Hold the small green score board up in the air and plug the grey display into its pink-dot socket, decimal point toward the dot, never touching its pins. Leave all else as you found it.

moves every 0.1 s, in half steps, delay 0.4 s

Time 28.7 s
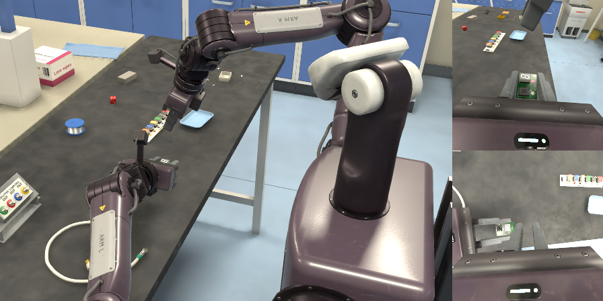C532 R473657527467591525529484594017e569587511 L472679516527535590596500471034e465658378

L502534496
L500528496
L500524498
L502518498
L504512498500500500500
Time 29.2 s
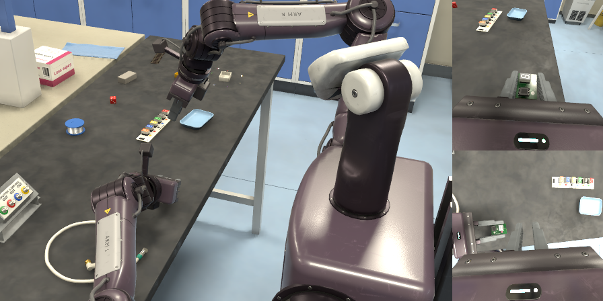C532 R474654531468591525529484594017e572587511 L473691515526546585596500471034e467659381

L502506496
hold
hold
hold
L500498498500500500517
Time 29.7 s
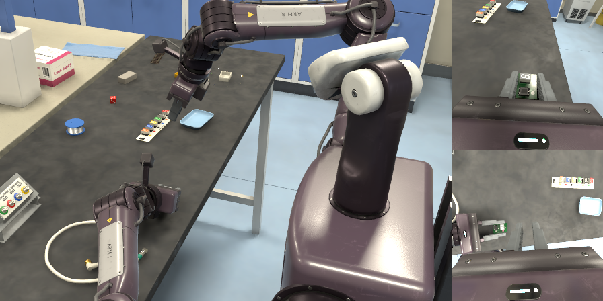C532 R474654531468591526529484594017e572587511 L473697515526546585596500471034e468661381

hold
hold
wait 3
L500490494
L499472486
L496452474
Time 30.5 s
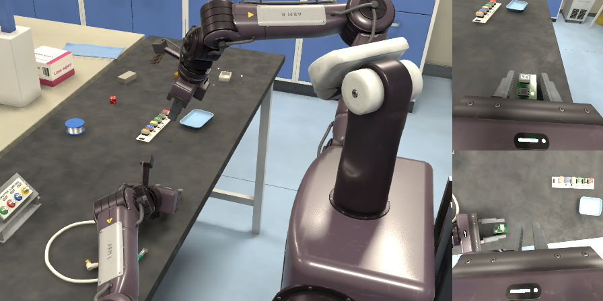C532 R474654531468591526529484594017e571587511 L472697515526546585596500471051e468661381

L492440461
L491440457
L493444459
L496460472
L499482486
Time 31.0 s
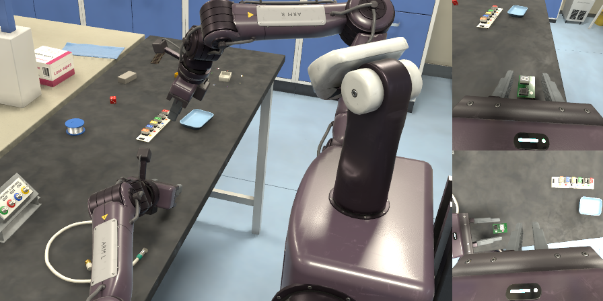C532 R474654531468591525529484594017e571587511 L471690511526546585596500471051e466660378

hold
hold
hold
hold
hold
